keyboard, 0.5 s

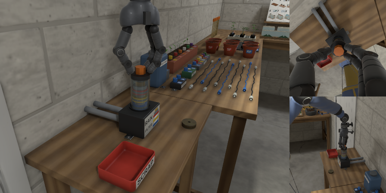R -13 188 610, -1 100 1, 90 0 44, 37, tips 0 -30 176, 15 29 179, -15 29 178. Camera 398, 1 42 91, 100 -2 0

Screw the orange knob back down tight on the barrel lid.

> d3 s1 q57 x1
